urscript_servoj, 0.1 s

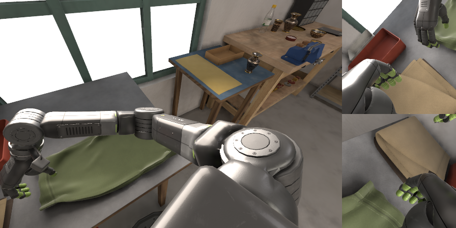R joints 63 7 -62 81 68 -76 -26, 468 91 48, 0 -8 -100, 5 100 -8, 61, tips 14 9 125, 21 85 126, 4 85 126, -13 86 121, -27 87 109. L joints 22 56 2 124 70 -88 2, 413 312 151, 0 0 -100, -87 50 0, 62, tips 15 -9 125, 21 -85 126, 4 -86 125, -12 -86 122, -28 -88 109. Torso joints 249. Base. Head -48 45. Camera 85 -58 557, 41 -53 -74, -74 -67 6
servoj([1.1024, 0.1299, -1.0761, 1.4116, 1.1901, -1.3229, -0.4618]) # right
rq_move(92) # right
set_thumb([0.014, 0.009, 0.125]) # right
set_index([0.021, 0.085, 0.126]) # right
set_middle([0.004, 0.085, 0.126]) # right
set_ring([-0.013, 0.086, 0.121]) # right
set_little([-0.027, 0.087, 0.109]) # right
servoj([0.3842, 0.9758, 0.0430, 2.1613, 1.2223, -1.5350, 0.0360]) # left
rq_move(90) # left
set_thumb([0.015, -0.009, 0.125]) # left
set_index([0.021, -0.085, 0.126]) # left
set_middle([0.004, -0.086, 0.125]) # left
set_ring([-0.012, -0.086, 0.122]) # left
set_little([-0.028, -0.088, 0.109]) # left
set_torso([0.249])
set_base([0.000, 0.000, 0.0000])
set_head([-0.8430, 0.7849])

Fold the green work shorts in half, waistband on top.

servoj([1.0967, 0.1441, -1.0626, 1.4459, 1.1980, -1.3212, -0.4504]) # right
rq_move(76) # right
set_thumb([0.015, 0.005, 0.125]) # right
set_index([0.021, 0.089, 0.126]) # right
set_middle([0.004, 0.089, 0.126]) # right
set_ring([-0.013, 0.089, 0.121]) # right
set_little([-0.027, 0.090, 0.109]) # right
rq_move(89) # left
set_thumb([0.015, -0.008, 0.124]) # left
set_index([0.022, -0.085, 0.126]) # left
set_base([0.000, 0.000, 0.0001])
